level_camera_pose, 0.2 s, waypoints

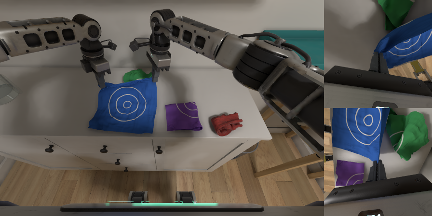R -30 378 422, -16 99 -7, -40 0 92, 2. L -249 389 399, -12 99 -12, 70 0 -72, 2. Base. Head 0 54. Camera 1286, 0 81 58, 100 0 0
R492595355484599493460500592002 L438597350488599488570500428002 B500500500 E500500

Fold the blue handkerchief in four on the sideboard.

R492595355484599493460500592000 L438597350488598488570500428000
